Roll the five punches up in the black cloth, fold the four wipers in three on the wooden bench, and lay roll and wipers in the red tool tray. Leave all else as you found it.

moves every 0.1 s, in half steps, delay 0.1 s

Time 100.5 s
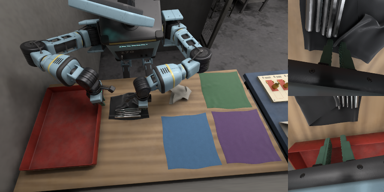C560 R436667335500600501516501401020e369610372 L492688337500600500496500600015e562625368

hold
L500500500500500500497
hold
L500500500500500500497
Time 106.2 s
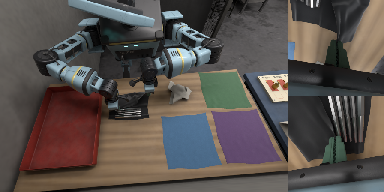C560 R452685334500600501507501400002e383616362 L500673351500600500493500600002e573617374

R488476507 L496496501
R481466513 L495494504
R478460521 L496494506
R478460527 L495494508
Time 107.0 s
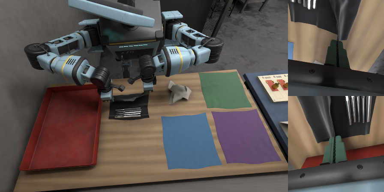C560 R445673343500600500507500400002e373611369 L498671353500600500493500600002e572616373

R491488522e488486513 L498498505
R495496521 L498502511
R496502525 L498506522e503494503
R496506536 L498508535e504490505
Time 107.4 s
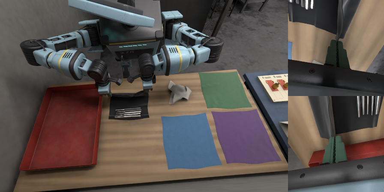C560 R443670349500600501507501400002e370608372 L498670355500600500493500600002e572615374

R495506544 L496508542e503496503
R494508547 L495510544e503500501
R494510547 L495514544
R493514545 L496518542
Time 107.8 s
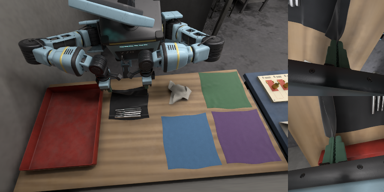C560 R442671358500600500507500400002e367608374 L497672363500600500493500600002e573614374

R495520544 L496522542
R496524542502500499500 L496524540
R498528541 L497528537
R497530539e499506498 L498530535
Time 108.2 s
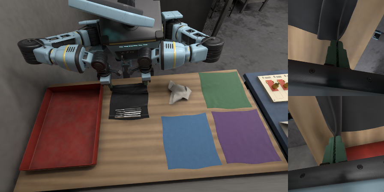C560 R441675368500600501507501400002e365610375 L496677372500600500493500600002e572615374

R497530537e502500499 L497532533
R498530530e500506496 L498530529
R498528524 L498528522
R497524516 L499524515
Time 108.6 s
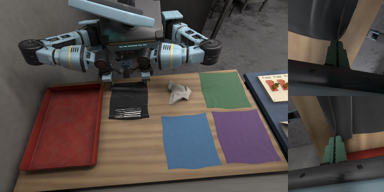C560 R440682376500600501507501400002e365611374 L495683380500600500492500600002e571618372

R498518511 L500518511
R500510506 L500510506
hold
hold
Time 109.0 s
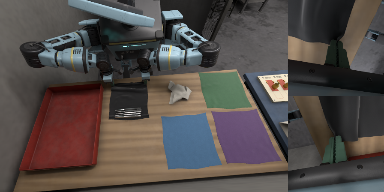C560 R440686379500600501507501400002e366613373 L495687382500600500493500600002e570620371

hold
R500500500500500500518 L499500498500500500518
hold
L500500500
hold
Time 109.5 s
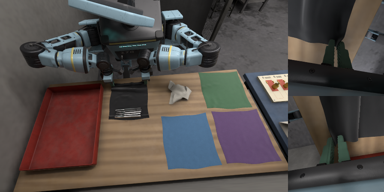C560 R440686379500600501507501400017e366613373 L495687382500600500493500600016e570620371

hold
hold
R500478500 L500480500
R500456496 L504458499e506470511
R509446479 L513440495
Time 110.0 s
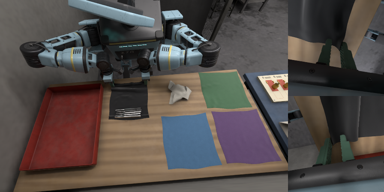C560 R440684379500600501507501400020e365612373 L495686382500600500493500600020e570619372

R517448466 L518434491
R516466473 L514458491
L505486496
hold
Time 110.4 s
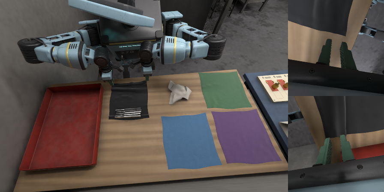C560 R443674374500600501507501400020e367608374 L498674381500600500493500600020e575613375

hold
R517502466500500500480e519494489 L528492479500500500506
R535502432 L558482460
R545502419 L572480452
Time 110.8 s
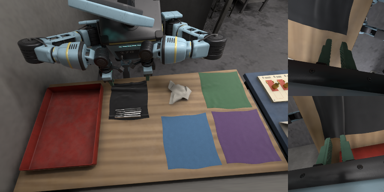C560 R444674371500600501507501400012e368607373 L500673379500600500493500600024e577613377

R544502422 L570482453
R541500421 L567480452
R539500422e550502475 L566480452e546504538
R542502423498500501500 L564484449e538504533
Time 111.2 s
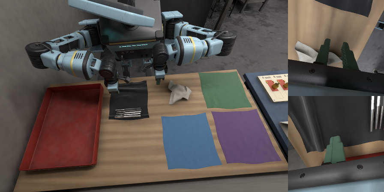C560 R453674353500600502507502400000e379609366 L516669368500600500493500600026e591616385

R542502423 L560486444e528508524
R541500421 L543492433e509504507
R541500421 L525500423
R541502421 L512506417
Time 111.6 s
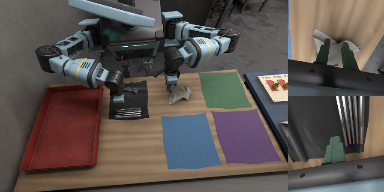C560 R462674336499600502507502400000e391610361 L528666356500600500493500600026e597617390

R540504423 L510508417
R534516436 L509506426
R525528452 L506504436
R512534474 L505504449
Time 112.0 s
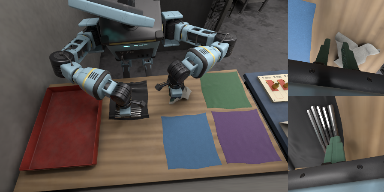C560 R471676320500600502507502400000e405615357 L531667338500600501493499600026e591619385

R504532492 L503502463
R500520500 L501502480
hold
hold
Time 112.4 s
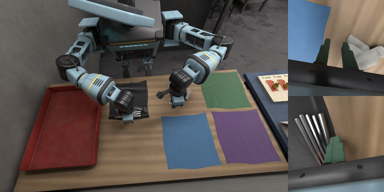C560 R473682316500600501507501400000e408619356 L531668330500600501493499600026e588620381

hold
R498508501
R496520500497500499500
R496524500
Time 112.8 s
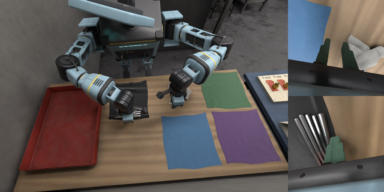C560 R472683317500600501507501400000e408619356 L531668330500600500493500600026e588620382

R495522498
R496514500500498500500
hold
hold
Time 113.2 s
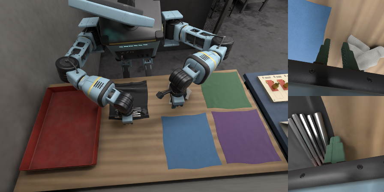C560 R471687316500600500508500400000e406621355 L531668330500600500493500600026e588620382

hold
R501500504
R500500506
R499500509
R498500511
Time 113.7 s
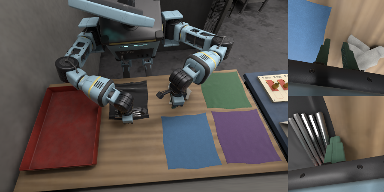C560 R471687317500600500508500400000e406621356 L531668330500600500493500600026e588620382

R499500513
R499500515
R499500515
R499500513
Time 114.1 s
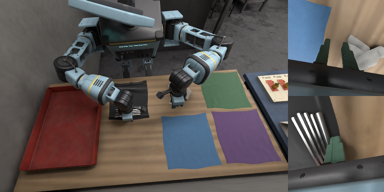C560 R471687320500600500508500400000e404621356 L531668330500600500493500600026e588620382

R499500513e494492502
R499500515e497488503
R499500513e496494501 Le501498502
R500502511
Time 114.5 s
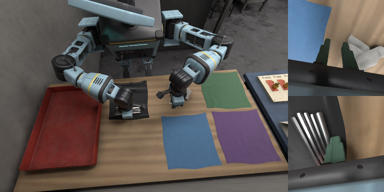C560 R471687323500600500508500400000e403619356 L531668330500600500493500600026e588620382

R500498506
R498502507
hold
hold
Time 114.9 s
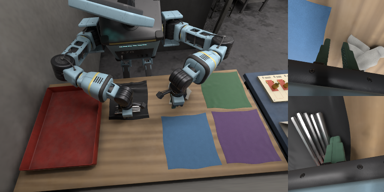C560 R471687325500600500508500400000e402619356 L531668330500600500493500600026e588619382

hold
hold
hold
hold
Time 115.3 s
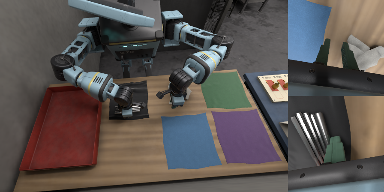C560 R471687325500600500508500400000e402619356 L531668330500600500493500600026e588619382

hold
hold
hold
R501500504
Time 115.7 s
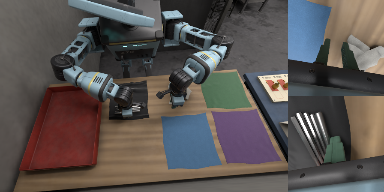C560 R471687325500600500508500400000e402619356 L531668330500600500493500600026e588619382

R501500508
R500500513
R499500515
R497500516
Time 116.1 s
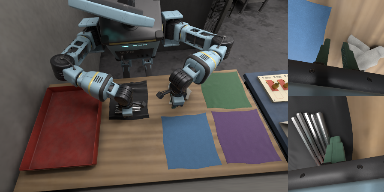C560 R471687326500600500508500400000e402618357 L531668330500600500493500600026e588619382

R497500516
R499500515
R499500515
R499500515
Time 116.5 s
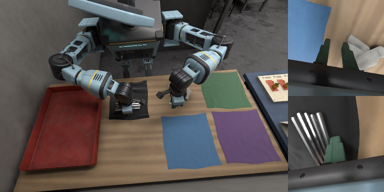C560 R470687330500600500508500400000e400618357 L531668330500600500493500600026e588619382

R499500515
R499500513
R498500511
R499500509
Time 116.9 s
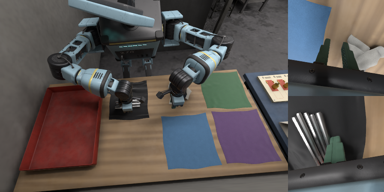C560 R470687333500600500508500400000e399617357 L531668330500600500493500600026e588619382

R498500507
R500500504
hold
hold
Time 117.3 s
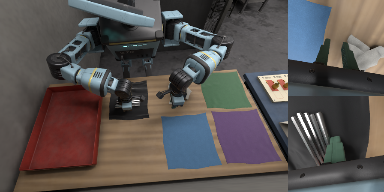C560 R470687334500600500508500400000e398617357 L531668330500600500493500600026e588619382

R501482497 L486508497
R498464494 L468516493498500501500
R483456487 L449522489
R468460482 L441522490
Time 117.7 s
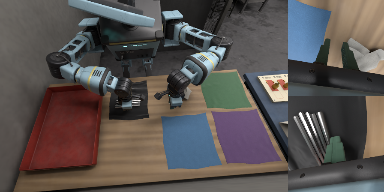C560 R470683334500600500508500400000e398616358 L528670329500600500493500600026e586620380

R475474486 L459514494
hold
R501500502
L502500499
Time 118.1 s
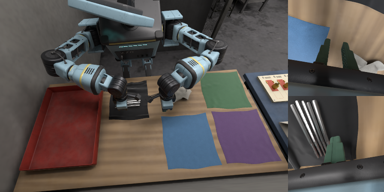C560 R465678331500600500508500400000e394614359 L520673328500600500493500600026e580621376

R497500499500500500524 L497500499500498500497
R473500491e481494507 L473506497
R444498482 L447512494
R429496475 L429516492
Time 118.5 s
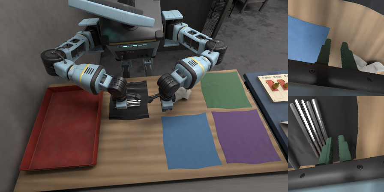C560 R463678331500600500508500400020e393613360 L518673327500600500492500600023e578621375

R426498474 L426516491e444500476
R434500477 L437522491
R444504482 L449526493
R464514488 L462528495
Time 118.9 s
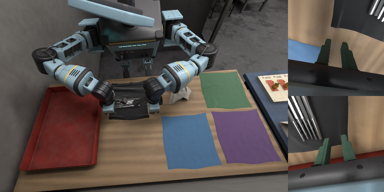C560 R448677326501600500508500400024e382614363 L503677326500600500492500600023e566622370

R485524493 L473522497
R497518499 L487514499
hold
R500500500
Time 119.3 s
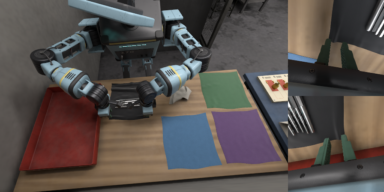C560 R443681324500600500508500400024e378616364 L497682325500600500492500600023e561624367

hold
R500502500
R501512497 L499510498
R500526496 L497524499
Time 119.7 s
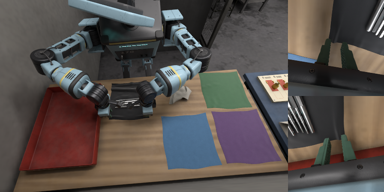C560 R443681324500600500508500400024e378617364 L497682325500600500492500600023e561625367

R500534496 L497534497
R499532496 L499532496
R499522498 L499522498
L500508500
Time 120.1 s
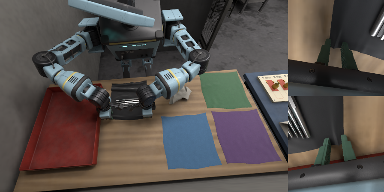C560 R443687323500600500508500400024e379620363 L496688324500600500492500600023e560628367

hold
hold
R500504500500500500497 L500502500500500500497
hold
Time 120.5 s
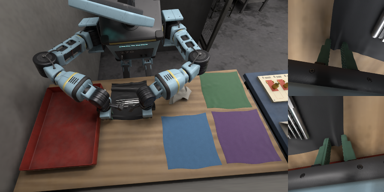C560 R443688323500600500508500400024e379620363 L496689324500600500492500600023e560628367

R499504498500500500497 L499502498500500500497
hold
R498504501500500500497 L502502499500500500497
hold
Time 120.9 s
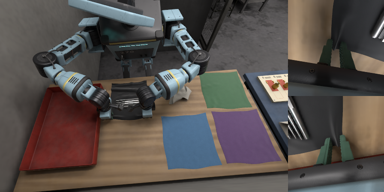C560 R443688323500600500508500400018e379620363 L496689324500600500492500600017e560628367

R500504500500500500497 L499502498500500500497
L499502498
R500504500500500500497 L500502500500500500497
hold
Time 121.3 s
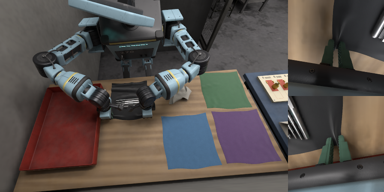C560 R443688323500600500508500400013e379620363 L496689324500600500492500600011e560628367

R498504501500500500497 L501502497500500500497
hold
R499504498500500500497 L500502500
hold
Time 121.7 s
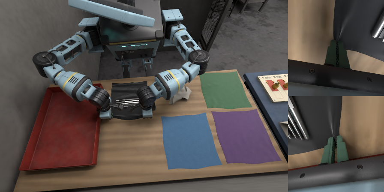C560 R443688323501600499508499400006e379620363 L496689324500600500492500600003e560628367

hold
hold
hold
R500504500500500500507
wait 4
R500496504496500500500 L500492504494500500500
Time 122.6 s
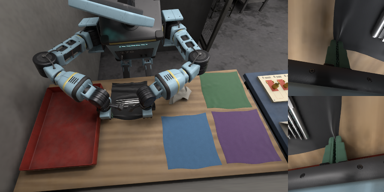C560 R443688323501600499508499400002e379620363 L496689324500600500492500600003e560628367

R498486511489500500500e487480511 L500482511489500498500
R498474518482500498500 L499470520482500498500
R499466522478500498500 L497464527478500498500
R498470524476500498500 L496464529474500499500
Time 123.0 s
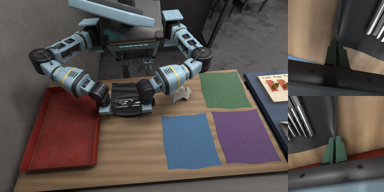C560 R443684325501599489508489401002e376617365 L496684327501599489492511599003e563625368

R496476525476500498500 L497470531474500499500e523464515
R498482529476500498500 L498478535474500499500
R498486530476500498500 L496484540473500497500
R497492533476500498500 L496494542475500496500
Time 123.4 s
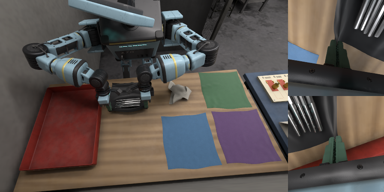C560 R442679331503596471508471405002e370613370 L495678335502595469492531595003e568618371

R496498536476500498500 L498502541476500498500
R496506536474500499500e489494510 L497510539476500498500
R498510535476500498500 L496516540478500498500
R500512534480500499500 L496520536482500498500
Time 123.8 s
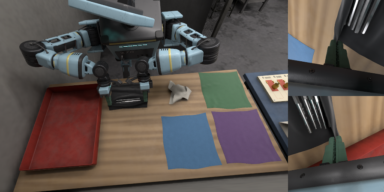C560 R442679339504588453507453412002e366612373 L495679344504587452493549587003e568615372

R498514529485500499500 L498520529487500499500
R499516522489500498500 L499518522491500499500
R499512513493500498500 L499512515494500500500
R498506507 L498506507496500500500
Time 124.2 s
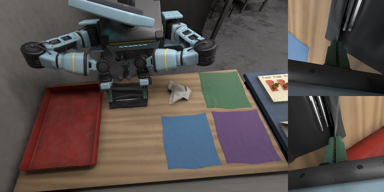C560 R442682345505582443506443418002e366614373 L494683350504582443493557582003e565616370

hold
hold
hold
R500500500498500501521 L500500500500500500521
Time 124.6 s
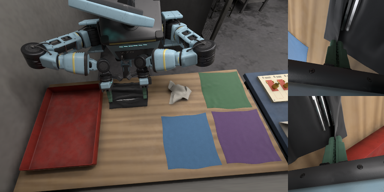C560 R441683345505582443506443418002e366614373 L494683350505582442494558581003e565617370

hold
R501500502500500500500
hold
R500500500
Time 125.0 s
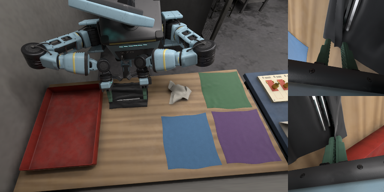C560 R441683345505582442506442419002e366614372 L494683350505581442493558581024e565617370

hold
hold
hold
hold
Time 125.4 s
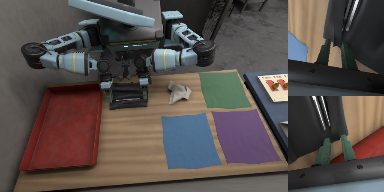C560 R441683345505582442506442419023e366614372 L494683350505581442494558581024e565617370

hold
R500498506507500502500 L502500506506500500500
R500496513515500501500 L500498513515500501500e510490505
R501492521522500501500 L501492519522500502500
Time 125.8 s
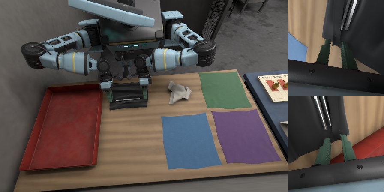C560 R441682346504584446507445416023e366614372 L494683351504584445494555583024e565617370

R499490526527500503500 L501488525527500503500
R498486529529500502500e500478511 L500486530529500502500
R498484530529500502500 L499484532529500502500
R497480533529502502500 L500480534529500502500
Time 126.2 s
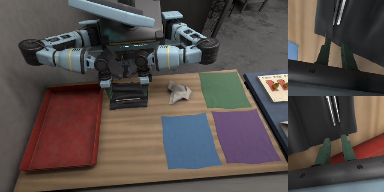C560 R441680352503593463507463407023e365610374 L494681357503593463493537592024e568615372

R498478535529500502500 L500478534529500502500
R496480542529500502500 L501482542529500502500
R495484551529500502500 L500486551529500502500
R495494557524500502500 L498494558524500502500
